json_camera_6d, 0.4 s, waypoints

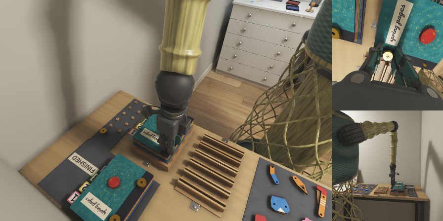R 13 102 562, -3 68 73, 52 -61 59, 31. Base. Camera 1375, 3 -69 -72
{"arm": {"position": [0.013, 0.102, 0.562], "rotation": [-0.853, -0.397, 0.340, 0.522, -0.613, 0.593], "gripper": 0.031}, "base": [0.000, 0.000, 0.000]}

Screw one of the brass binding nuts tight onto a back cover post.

{"arm": {"position": [0.014, 0.101, 0.563], "rotation": [-0.938, 0.238, -0.250, -0.345, -0.687, 0.640], "gripper": 0.031}, "base": [0.000, 0.000, 0.000]}
